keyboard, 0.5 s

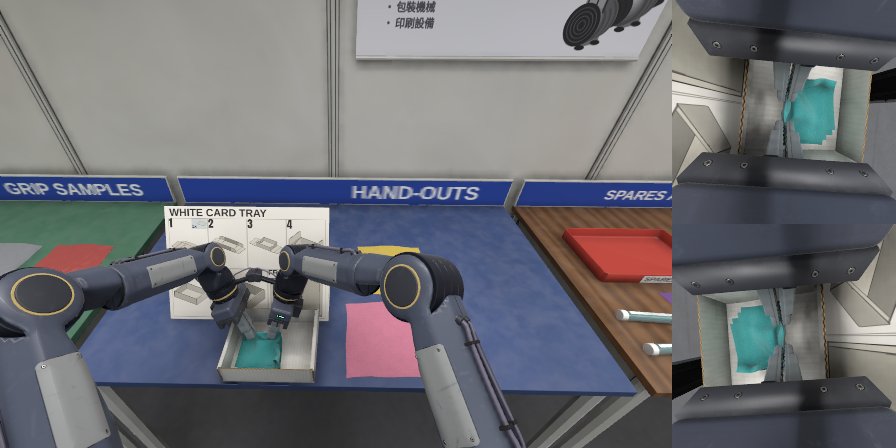R -157 683 454, -34 92 -19, 0 21 98, 3. L -211 684 453, 35 92 -20, 0 -21 -98, 3. Base. Camera 1512, 0 61 80, 100 0 0

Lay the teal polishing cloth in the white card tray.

R> a1 f1 w1 z23 L> r1 z23
